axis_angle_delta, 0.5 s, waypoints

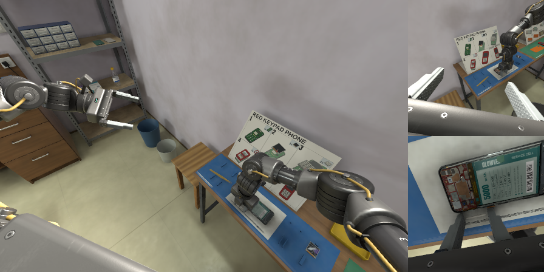R 489 -29 14, 0 0 -100, -50 -87 0, 40. L 497 415 424, 43 -82 -38, -90 -35 -26, 110. Camera 127 26 775, 68 23 -70, 32 -95 0

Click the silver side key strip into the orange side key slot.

right position: 0.0 0.1 3.7; rotation: -0.54 0.83 -0.13 0.1; gripper: 4.1
left position: 0.0 0.0 0.0
